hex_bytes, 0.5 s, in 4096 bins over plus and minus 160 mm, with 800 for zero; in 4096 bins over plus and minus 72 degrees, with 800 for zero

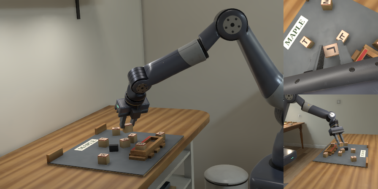R -75 389 1384, -25 80 54, 91 0 42, 31. Camera 485, -1 20 98, 100 5 0

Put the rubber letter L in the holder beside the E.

4E08EE59A57D811B6BD24
